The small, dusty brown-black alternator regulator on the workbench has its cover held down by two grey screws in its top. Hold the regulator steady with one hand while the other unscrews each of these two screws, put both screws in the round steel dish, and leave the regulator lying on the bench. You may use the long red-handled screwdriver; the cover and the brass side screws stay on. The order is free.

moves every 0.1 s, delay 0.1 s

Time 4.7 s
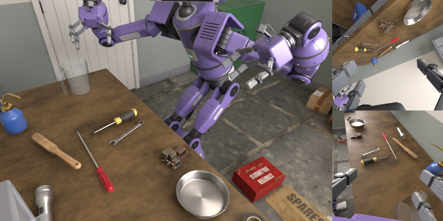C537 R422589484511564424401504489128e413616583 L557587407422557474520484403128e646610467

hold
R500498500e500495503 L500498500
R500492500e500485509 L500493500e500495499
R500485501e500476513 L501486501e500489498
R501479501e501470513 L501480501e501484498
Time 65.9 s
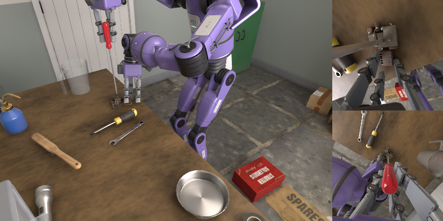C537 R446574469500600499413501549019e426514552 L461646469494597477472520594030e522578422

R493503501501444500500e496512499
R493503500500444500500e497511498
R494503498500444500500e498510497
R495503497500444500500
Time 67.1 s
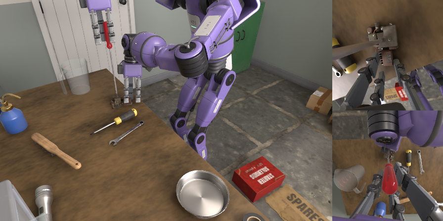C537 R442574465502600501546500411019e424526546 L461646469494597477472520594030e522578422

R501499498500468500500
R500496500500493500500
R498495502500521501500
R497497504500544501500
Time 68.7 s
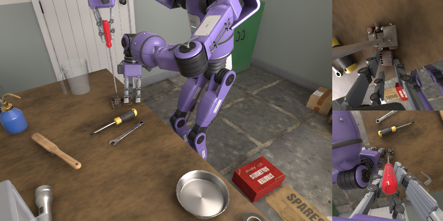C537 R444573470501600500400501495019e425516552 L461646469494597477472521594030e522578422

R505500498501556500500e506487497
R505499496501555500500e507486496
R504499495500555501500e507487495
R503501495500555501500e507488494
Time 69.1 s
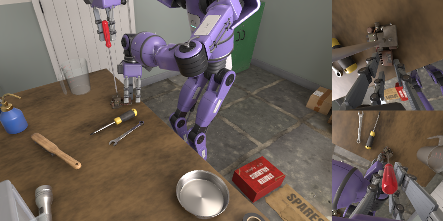C537 R447573469501600500431500572019e427511551 L461646469494597477472521594030e522577422

R501500494500555500500
R500499494500555500500
R499499494500555501500
R499499495500551501500
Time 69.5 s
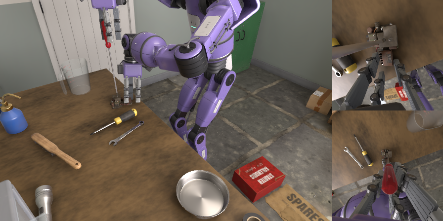C537 R447573466500600500498500600019e430506548 L461646469494597477472521594030e522578422

R499500497500532500500
hold
hold
hold
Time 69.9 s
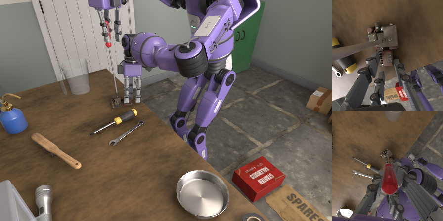C537 R447573465500600501555500583019e432503547 L461646469494597477472521594030e522578422

R500503500500500500500
R500506500500497500500
R501505502500477500500
R502503505500455500500e495507504
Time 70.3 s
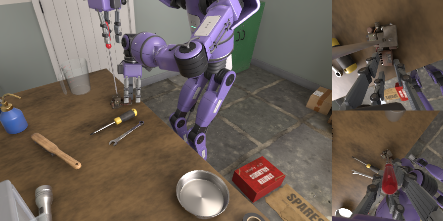C537 R447574465500600500554500584019e432504547 L461646469494597477472521594030e522578422

R501503507500446500500
R499503507500444499500
R498503506500444499500
R497503506500444500500
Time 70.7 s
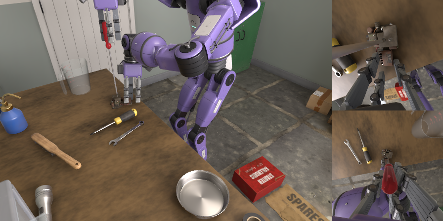C537 R447574467500600499471501596019e429508549 L461646469494597477472520594030e522578422

R496503506500444500500e494511504
R495503505501444500500e495510503
R494503504501444500500e495512501
R493503502501444500500e495513501
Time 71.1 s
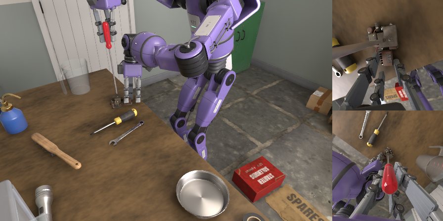C537 R446574469500600499413501550019e426513552 L461646469494597477472520594030e522578422

R493503501501444500500e496512499
R494503500500444500500e497511498
R494503499500444500500
R494503497500444500500
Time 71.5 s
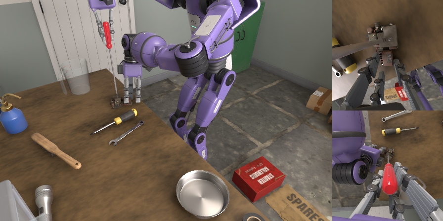C537 R443574469502600499410501457019e424518552 L461646469494597477472520594030e522578422

R495503496500444500500
R496503495500444500500
R498503494500444500500
R499503494500444500500e501506492
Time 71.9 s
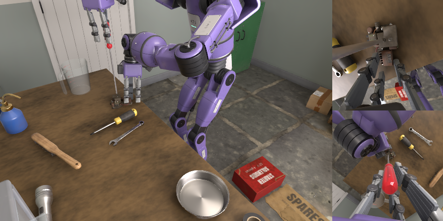C537 R441574467502600500473501404019e423523550 L461646469494597477472520594030e522577422

R500503495500444500500
R501503495500444500500
R502503495500444500500
R503502496500448500500
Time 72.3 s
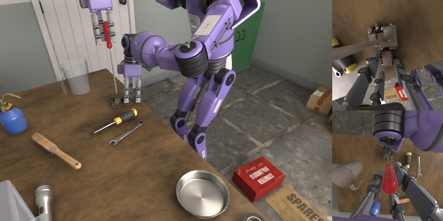C537 R442574465502600501555500417019e424526546 L461646469494597477472520594030e522578422

R502499498500468501500
R500496500500493501500
R498495502500522500500
R497497503500545500500e500491506
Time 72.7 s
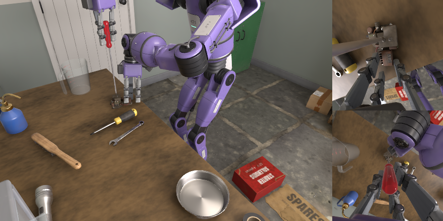C537 R442573464501600502578501438019e424527544 L461646469494597477472521594030e522578422

R497500505500553500500
R498500506500554500500
R499500506501555500500
R500500506501555500500e500490508
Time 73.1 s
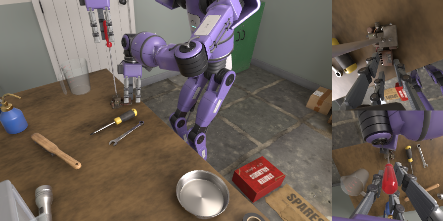C537 R441573466501600501509501400019e424524547 L461646469494597477472521594030e522577422

R502500506500555500500
R503499506500555500500
R504499505501555500500
R505500503501555500500
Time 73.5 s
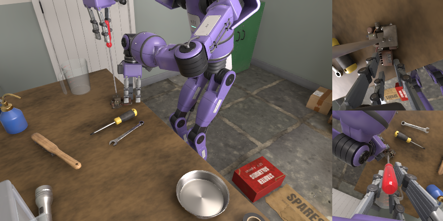C537 R442573469502600500431501428019e424520551 L461646469494597477472521594030e522578422

R506500502500555500500e503488503
R506500501500556500500e504486503
R506499500500556500500
R506499499501555500500
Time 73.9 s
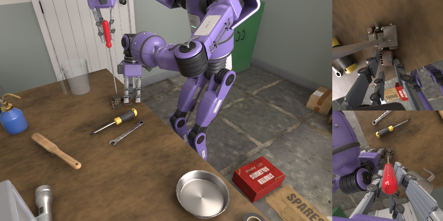C537 R444573470501600500400501495019e425515552 L461646469494597477472521594030e522578422

R505499498501555500500
R504500496500555501500
R504500495500555501500e507487495
R503500495500555500500e508486494
